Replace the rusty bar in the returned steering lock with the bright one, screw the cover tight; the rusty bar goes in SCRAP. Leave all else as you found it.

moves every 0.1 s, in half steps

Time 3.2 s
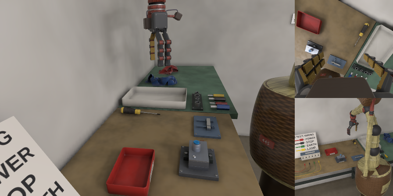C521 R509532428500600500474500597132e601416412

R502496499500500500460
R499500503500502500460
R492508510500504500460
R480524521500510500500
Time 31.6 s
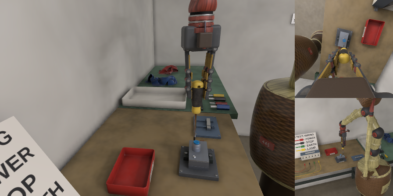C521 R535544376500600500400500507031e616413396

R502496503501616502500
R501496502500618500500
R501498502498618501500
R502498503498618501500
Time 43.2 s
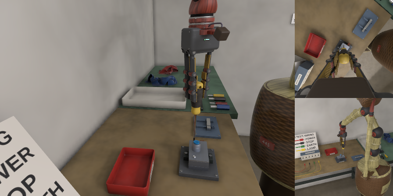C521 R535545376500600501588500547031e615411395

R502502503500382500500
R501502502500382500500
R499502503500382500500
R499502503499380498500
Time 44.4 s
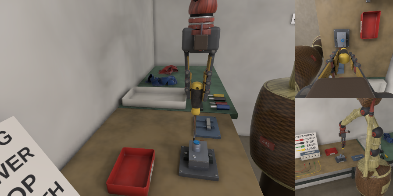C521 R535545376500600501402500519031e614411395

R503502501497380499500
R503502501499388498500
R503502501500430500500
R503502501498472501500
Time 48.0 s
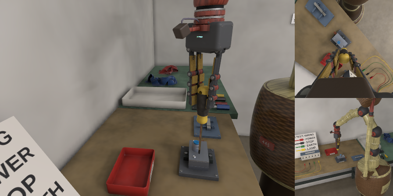C521 R534543357500600500558500418031e613412389

hold
R502496503
hold
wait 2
R490502506
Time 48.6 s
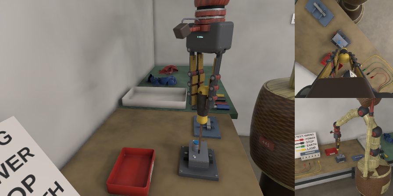C521 R534543357500600501557501418031e613412389

R480508510499500498500
R484508507
R495506503
R504506502499500503500
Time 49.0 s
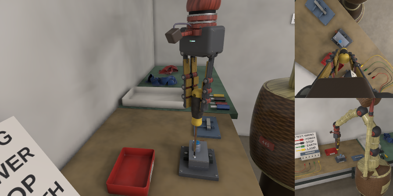C521 R531545358501600500557500418031e609413389

R507510503499492503500
R502506503500452500500
R502504503499408498500
R500504504499386498500
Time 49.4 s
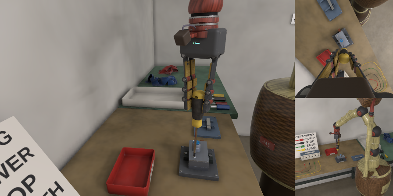C521 R531546358500600500581500442031e609414388

R502504503500380500500
R502504503500380500500
R502502503500380500500
R502502503500380500500
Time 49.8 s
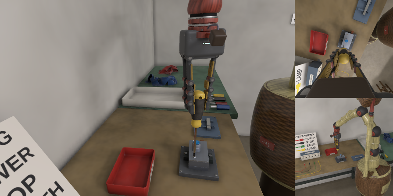C521 R531546358500600500597500525031e609414388

R502502503498388501500
R500502504498428501500
R500502504498472501500
hold
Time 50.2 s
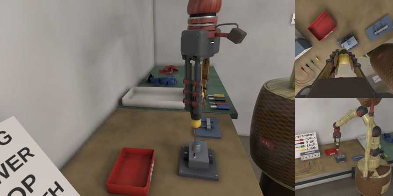C521 R531546358501600500570500571031e608414388

hold
R502502503501456502500
R502502503499410503500
R502502503498392501500
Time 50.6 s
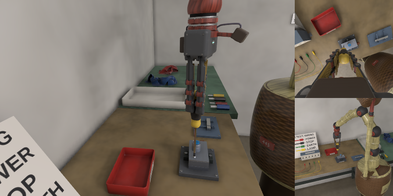C521 R531546358500600500554499584031e609414388

R501502502500390500500
R501502502500388500500
R501502502498388501500
R499502503498390501500
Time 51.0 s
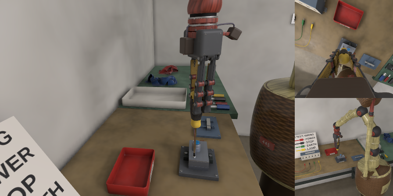C521 R531546358500600501466499594031e609414388

R501502502498390501500
R501502502498390501500
R500502500498388501500
R500502500499388498500
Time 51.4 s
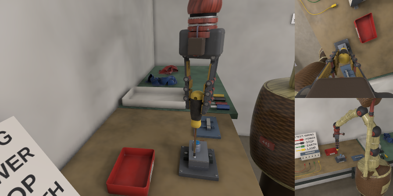C521 R531546358500600501413500550031e608414388

R501502502497390499500
R503502501497390499500
R503502501498388501500
R503502501498388501500
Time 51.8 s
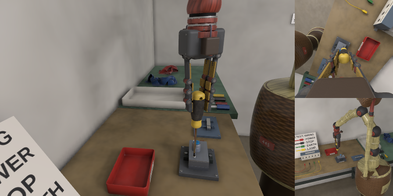C521 R531546358500600501407500462031e608414388

R503502501497390499500
R503502501497390499500
R503502501498388501500
R504502502498388501500
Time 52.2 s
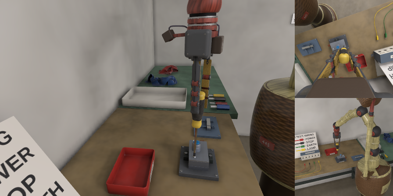C521 R531546358500600501454501411031e608414388

R504502502498396501500
R503494501498434501500
R503488501500482500500
R501486502498544501500
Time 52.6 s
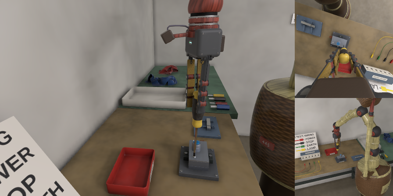C521 R531545357500600501511501401031e609413388

R502490503498592501500
R501494506498614501500
R500496504500616500500
R499496503500616500500
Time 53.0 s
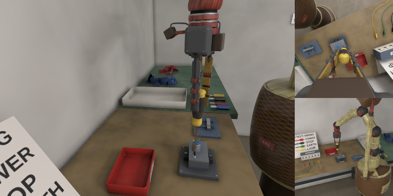C521 R531544358500600500440500420031e610413389

R499496503500618500500
R502496503500618500500
R502496503500618500500
R502496503500618500500
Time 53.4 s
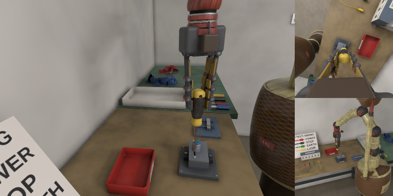C521 R531544358500600500400500493031e609413389

R502498503500618500500
R503498505500616500500
R503496505500616500500
R502496503501618502500
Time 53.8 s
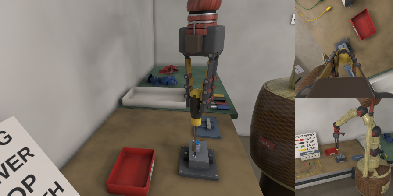C521 R531544358500600500430500571031e609413389

R504496502501618502500
R504496502498618501500
R502496503498618501500
R502496503500618500500
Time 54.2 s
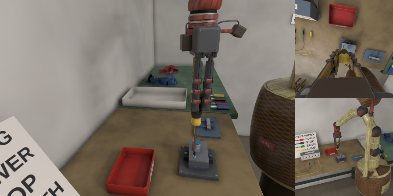C521 R531544358500600500509500600031e610413389

R503496501500618500500
R503496501500618500500
R503496501500618500500
R501496502501618502500
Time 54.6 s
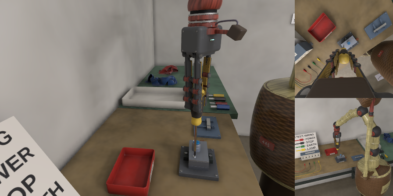C521 R531544358501600500581499558031e610413389

R501498502499610503500
R503506501498570501500
R504512502500526500500
R502508503500504500500
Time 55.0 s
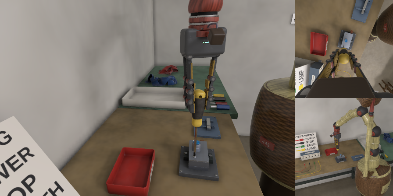C521 R531545358500600500600500509031e609413388

hold
hold
R502502503500452500500
R502502503500404500500
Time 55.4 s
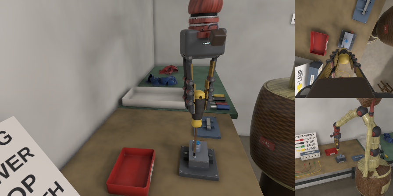C521 R531546358500600500598500521031e609413388

R502502503500382500500
R502502503500380500500
R502502503500380500500
R500502504498380501500
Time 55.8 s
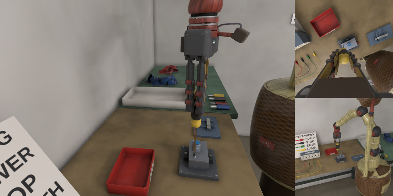C521 R531546358500600501549499587031e609413388

R500502504497380499500
R499502503499380498500
R500502500500380500500
R501502502498380501500
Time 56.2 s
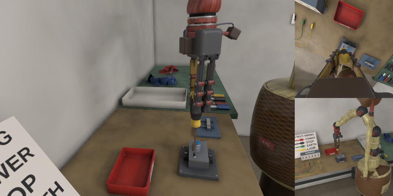C521 R531546358500600501465499594031e608413388

R501502502498380501500
R501502502497380499500
R501502502497380499500
R501502502497380499500
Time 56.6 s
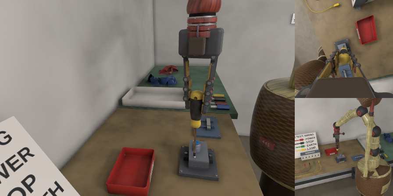C521 R531546358500600500406500534031e608413388

R503502501498380501500
R502502499498380501500
R502502499500380500500
R503502501499380498500
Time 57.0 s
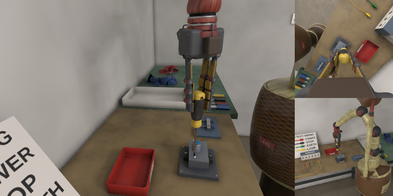C521 R531546358500600501413500451031e608414388

R503502501497380499500
R505502501497380499500
R505502501498380501500
R505502501498388501500
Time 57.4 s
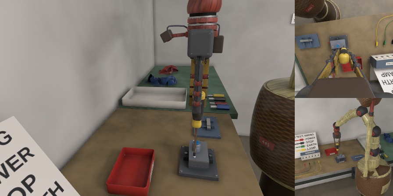C521 R531546358500600500481500402031e609413388

R504494502500428500500
R501488502499480498500
R501486502497542499500
R502490503498590501500
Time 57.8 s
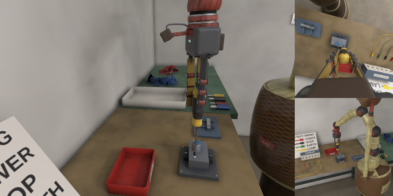C521 R531545357500600500499500400031e609413388

R503494505501614502500
R500496504500618500500
R499496503500618500500
R499496503500616500500
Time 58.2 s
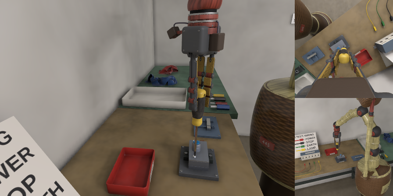C521 R531544358500600500424500435031e609413389

R500496504500616500500
R503496505500618500500
R503496505500618500500
R502496503500618500500
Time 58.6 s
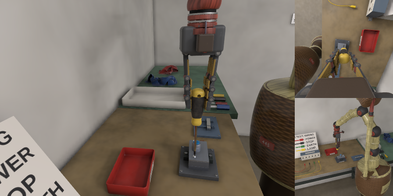C521 R531544358500600500401500515031e609413389

R502498503500618500500
R502498503500618500500
R504496502500618500500
R504496502500618500500
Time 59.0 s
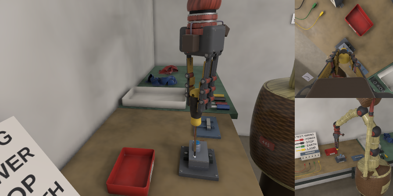C521 R531544358500600500447500585031e609413389

R504496502501618502500
R504496502501618502500
R503496501498618501500
R501496502498618501500
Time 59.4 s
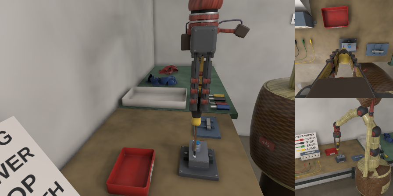C521 R531544358500600500530500595031e610413389

R502496503500618500500
R503496501500618500500
R503498501500616500500
R503498501500608500500
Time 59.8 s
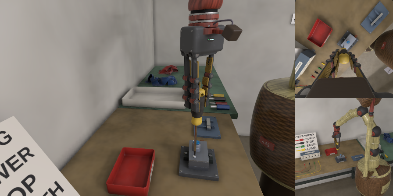C521 R531544358500600500592500539031e610413389

R501504502500570500500
R501510502499528503500
R502510503
hold
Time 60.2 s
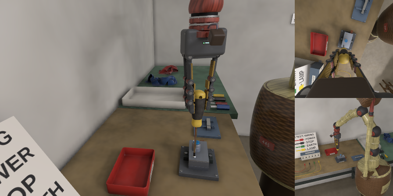C521 R532546358500600500600500509031e609413388

hold
R502502503500452500500
R500502504500404500500
R501502506500382500500
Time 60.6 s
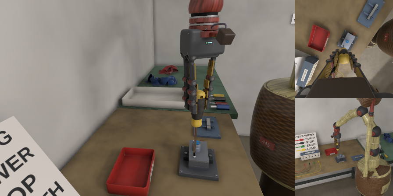C521 R531546358500600500592500540031e609413388

R501502506500380500500
R500502504500380500500
R498502504500380500500
R498502504500380500500
